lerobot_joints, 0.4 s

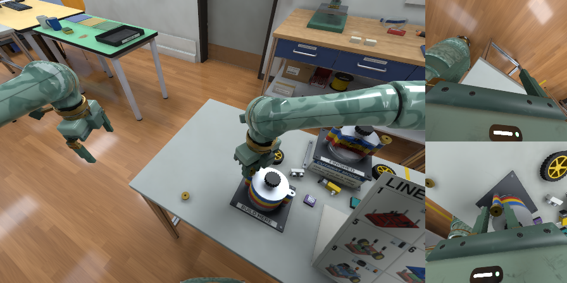R joints 96 31 -107 111 109 -88 73, 417 -112 113, -1 0 -100, 54 -84 -1, 32. L joints 72 58 -67 97 115 -113 -20, 490 342 149, 1 0 -100, 100 -6 1, 110. Torso joints 337. Base. Head 0 50. Camera 144 1 569, 64 0 -77, 0 -100 0
{"right_j1.pos": 96.0, "right_j2.pos": 31.2, "right_j3.pos": -106.8, "right_j4.pos": 110.6, "right_j5.pos": 109.5, "right_j6.pos": -88.3, "right_j7.pos": 73.4, "right_grip.pos": 29, "left_j1.pos": 72.4, "left_j2.pos": 57.7, "left_j3.pos": -67.4, "left_j4.pos": 97.3, "left_j5.pos": 114.6, "left_j6.pos": -113.3, "left_j7.pos": -19.7, "left_grip.pos": 100, "t1.pos": 337.0, "forward.pos": 0.0, "left.pos": 0.0, "turn_left.pos": 0.0, "pan.pos": 0.1, "tilt.pos": 50.0}

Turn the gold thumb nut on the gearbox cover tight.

{"right_j1.pos": 91.5, "right_j2.pos": 32.1, "right_j3.pos": -101.4, "right_j4.pos": 110.7, "right_j5.pos": 108.9, "right_j6.pos": -93.8, "right_j7.pos": 22.7, "right_grip.pos": 29, "left_j1.pos": 72.4, "left_j2.pos": 57.7, "left_j3.pos": -67.4, "left_j4.pos": 97.3, "left_j5.pos": 114.6, "left_j6.pos": -113.3, "left_j7.pos": -19.8, "left_grip.pos": 100, "t1.pos": 337.0, "forward.pos": -0.1, "left.pos": -0.1, "turn_left.pos": 0.0, "pan.pos": -0.1, "tilt.pos": 50.1}
